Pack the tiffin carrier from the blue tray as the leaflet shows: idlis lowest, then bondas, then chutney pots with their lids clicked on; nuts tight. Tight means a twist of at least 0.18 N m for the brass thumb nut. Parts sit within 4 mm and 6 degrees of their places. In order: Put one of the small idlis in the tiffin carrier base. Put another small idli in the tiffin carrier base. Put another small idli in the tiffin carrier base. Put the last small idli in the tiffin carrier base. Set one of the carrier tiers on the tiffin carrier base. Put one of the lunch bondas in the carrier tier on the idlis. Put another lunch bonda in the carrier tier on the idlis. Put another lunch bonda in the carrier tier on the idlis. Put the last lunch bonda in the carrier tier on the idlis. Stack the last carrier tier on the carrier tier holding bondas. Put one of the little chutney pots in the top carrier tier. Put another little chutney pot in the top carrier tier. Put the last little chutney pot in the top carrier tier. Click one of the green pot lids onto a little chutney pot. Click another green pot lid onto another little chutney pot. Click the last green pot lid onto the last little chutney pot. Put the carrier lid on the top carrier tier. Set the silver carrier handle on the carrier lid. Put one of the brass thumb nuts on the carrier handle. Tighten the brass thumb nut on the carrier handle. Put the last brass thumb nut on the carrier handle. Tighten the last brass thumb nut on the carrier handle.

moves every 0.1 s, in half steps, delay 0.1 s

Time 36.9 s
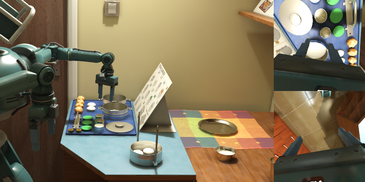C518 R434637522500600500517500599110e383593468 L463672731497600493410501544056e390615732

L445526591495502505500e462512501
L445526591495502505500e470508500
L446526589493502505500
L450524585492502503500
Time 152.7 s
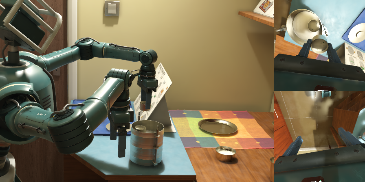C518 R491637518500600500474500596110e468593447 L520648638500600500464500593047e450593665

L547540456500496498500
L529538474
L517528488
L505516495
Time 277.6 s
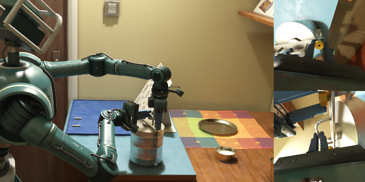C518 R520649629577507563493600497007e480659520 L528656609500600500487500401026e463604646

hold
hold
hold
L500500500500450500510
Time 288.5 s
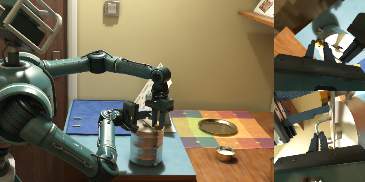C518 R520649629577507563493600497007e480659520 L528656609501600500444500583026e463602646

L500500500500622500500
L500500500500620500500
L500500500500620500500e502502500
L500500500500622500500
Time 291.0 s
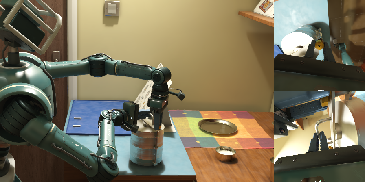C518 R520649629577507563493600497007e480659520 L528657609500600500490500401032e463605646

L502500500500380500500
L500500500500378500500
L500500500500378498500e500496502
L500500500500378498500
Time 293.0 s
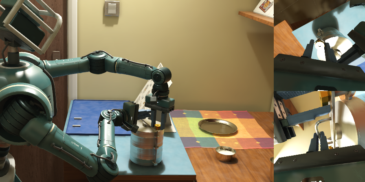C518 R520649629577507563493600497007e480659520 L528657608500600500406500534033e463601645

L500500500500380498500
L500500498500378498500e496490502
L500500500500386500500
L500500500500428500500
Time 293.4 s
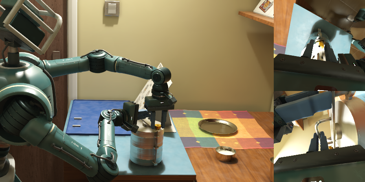C518 R520649629577507563493600497007e480659520 L529657608500600500414500449033e463599645

hold
hold
L500500500500500500500
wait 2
L500500500500508500467
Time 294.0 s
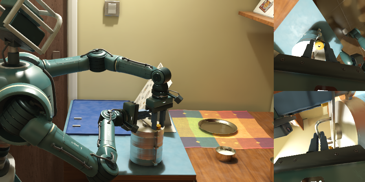C518 R520649629577507563493600497007e480659520 L528657608500600500427500432033e463599645

L500500500500522500500
L500500500500558500500
L500500500500596500500
L500500500500616500500e502502500
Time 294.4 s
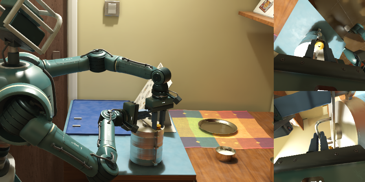C518 R520649629577507563493600497007e480659520 L528657608501600500410500456026e463600645

L500500500500620500500
L500498500500620502500
L500498502500622502500
L500498500500622500500e502502500
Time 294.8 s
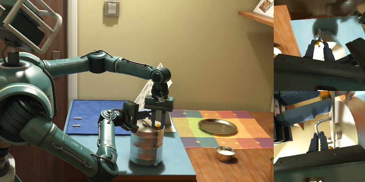C518 R520649629577507563493600497007e480659520 L528657608500600500409500541026e463602646

L500498500500620500500
L502498500500620500500
L502498500500620500500e502502498
L502498500500620500500
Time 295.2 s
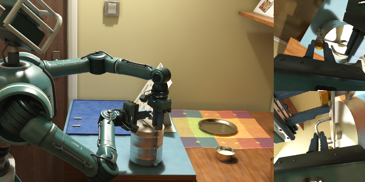C518 R520649629577507564493600497007e480659520 L528657609500600500475500597026e463602646

L500498500500620500500
L500498500500620500500e500498500
L500498500500620500500
L500498498500620500500
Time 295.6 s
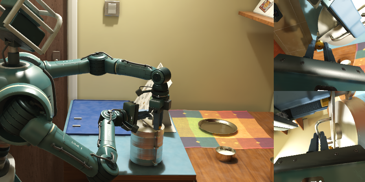C518 R520649629577507564493600497007e480659520 L528657609500600499559500581025e463603646

L500498498500622500500
L500498498500622500500e502500498
L500498498500616500500
L500498498500590500500
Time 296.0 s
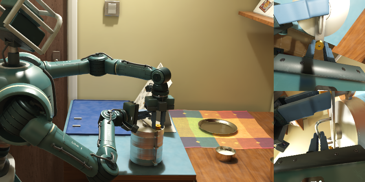C518 R520649629577507563493600497007e480659520 L528657609500600499600500507024e463604646

L500498500500560500500
L500498500500546500500
L500498500500542500500
L500500500500494500500
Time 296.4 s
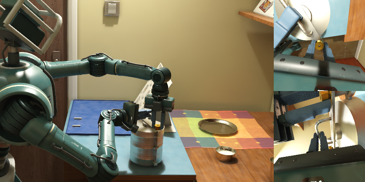C518 R520649629577507563493600497007e480659521 L528657609500600499593499463024e463605646

hold
hold
hold
hold
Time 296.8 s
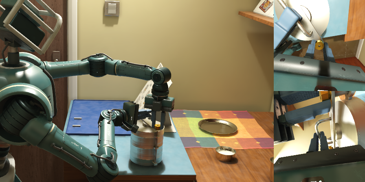C518 R520649629577507563493600497007e480659521 L528657609500600499595499469024e463605646

L500498500500512500500
L500496500500522500500
L500496500500518500500
hold
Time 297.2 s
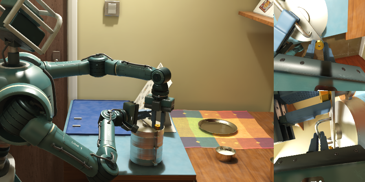C518 R520649629577507563493600497007e480659521 L528657609500600499592499460024e463605646

L500496500500504500500
hold
hold
L500500500500500500500
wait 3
R500500500500500500519 L500500500500500500510
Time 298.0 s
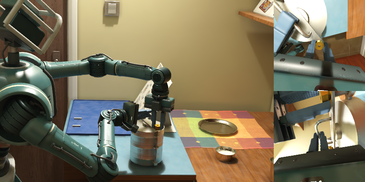C518 R520649629577507563493600497007e480659521 L528657609500600499592499460024e463605646

L500500500500500500509
hold
hold
hold
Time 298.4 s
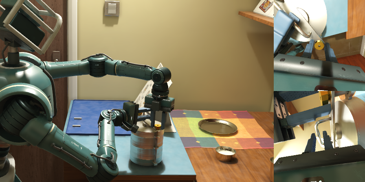C518 R520649629577507563493600497026e480659521 L528657609500600499592499460033e463605646

hold
R495498495 L500474500500502500500
R489498489 L498446500
R480498484 L495418505
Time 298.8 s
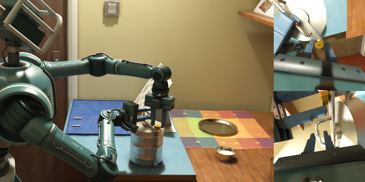C518 R519649628577507563493600497026e480659520 L528651609500600499591499459033e463603646

R476500481 L485406512
R473500479 L464418535
R473498479 L440442556e459468574
R474498481 L426462569
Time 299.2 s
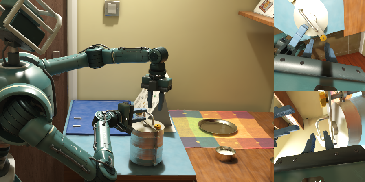C518 R513649624577507563493600497026e479661516 L521635615501600499591499459033e458595654

R473498479 L420474572
R473498479 L420482572
R475498479 L418484574
R475498479 L420484574e426498571
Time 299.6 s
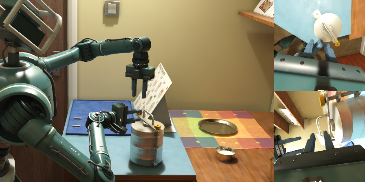C518 R508648619577508563493600497026e478663513 L504630630501600499591499459033e444594672

R473498479 L422484572
R474498481 L433492561
R476498481498500502500 L445502549
R482498484 L464510533
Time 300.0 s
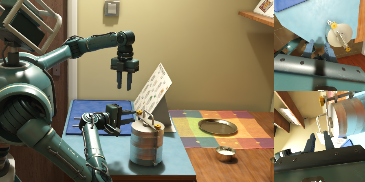C518 R502648615577508563492600496026e476665510 L489628643501600499591499459033e429595683

R489500491 L478514519
R496500497 L491512509
hold
hold
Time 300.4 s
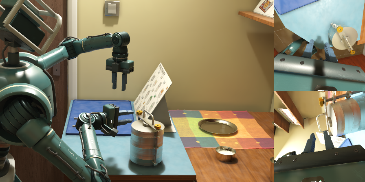C518 R501648613577509563492600496026e476665509 L486630646501600499591499459033e426597685

hold
hold
hold
hold
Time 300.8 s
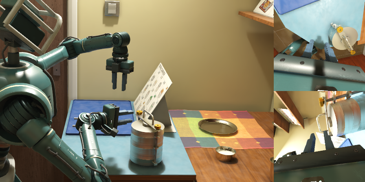C518 R501648613577509563492600496026e476665509 L486630646500600500591499459033e426597685

hold
hold
hold
hold
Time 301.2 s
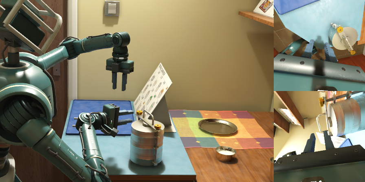C518 R501648613577509563492600496026e476665509 L486630646500600500591499459033e426597685

done
